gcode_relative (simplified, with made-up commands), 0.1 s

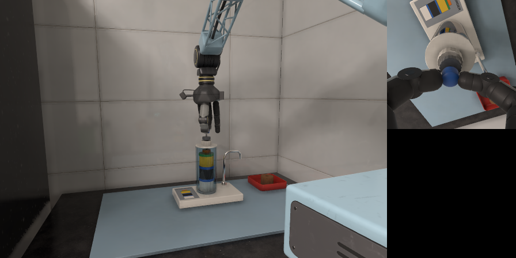R 844 26 276, 0 0 -100, 84 -55 0, 16, tips 0 -22 157, 30 95 176, 0 17 160, -30 95 177. Camera -33 414 415, 93 -35 -13, -36 -93 -1

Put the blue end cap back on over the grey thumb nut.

G91 G1 X0.2 Y0.2 Z-2.5 A0.0 B0.0 C0.0 S1.6
